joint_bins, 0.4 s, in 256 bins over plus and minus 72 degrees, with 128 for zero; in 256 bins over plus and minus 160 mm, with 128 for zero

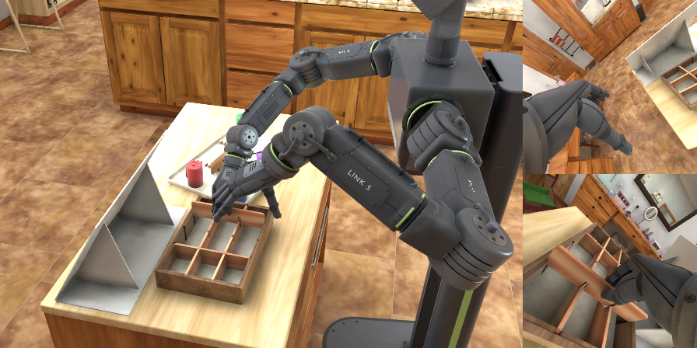R joints 67 32 -99 83 101 -26 -44, 520 -28 847, 9 12 -99, 22 97 14, 2, tips 11 32 105, 18 45 106, 3 47 107, -8 34 55, -18 33 50. L joints 121 93 -93 121 85 -81 27, 422 401 1192, 0 0 -100, -100 0 0, 81, tips 13 10 103, 18 -89 104, 3 -90 105, -11 -90 102, -24 -88 86. Torso joints 781. Base. Camera 341 1166 1809, 6 -82 -57, -100 -9 1

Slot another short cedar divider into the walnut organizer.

122 125 131 121 131 129 120 0 128 128 128 128 128 128 128 128 128 128 128 128 128 128 128 128 128 128 128 128 128 128 255 128 128 128 128 128 128 128 128 128 128 128 128 128 128 128 128 128 128 128
